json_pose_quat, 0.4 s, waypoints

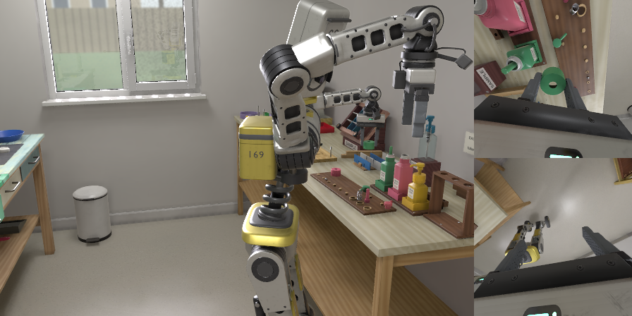R 302 -354 1331, 0 0 -100, 0 -100 0, 110. L 320 556 1058, 0 0 -100, -100 7 0, 45. Base. Camera 105 -1325 1534, -18 94 -28, 98 18 -1
{"right": {"position": [0.302, -0.354, 1.331], "rotation": [0.000, -1.000, 0.001, 0.000], "gripper": 0.110}, "left": {"position": [0.320, 0.556, 1.058], "rotation": [0.000, 0.680, -0.733, 0.001], "gripper": 0.045}, "base": [0.000, 0.000, 0.000]}

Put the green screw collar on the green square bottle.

{"left": {"position": [0.358, 0.554, 1.081], "rotation": [0.000, 0.864, -0.503, 0.001], "gripper": 0.041}}
